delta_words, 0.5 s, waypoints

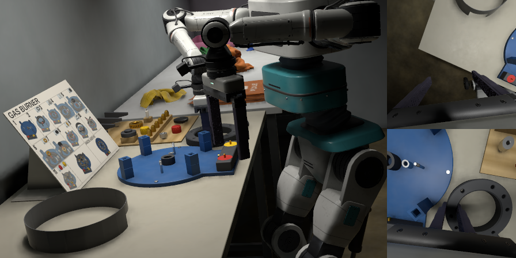R -24 571 1814, 0 100 -1, 18 1 98, 31. L 28 409 1248, 0 100 0, -36 0 93, 128. Base. Camera 587, -4 28 96, 99 14 0

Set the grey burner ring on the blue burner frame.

R up 39 tipaway 0 close 31 L right 0 B500500500
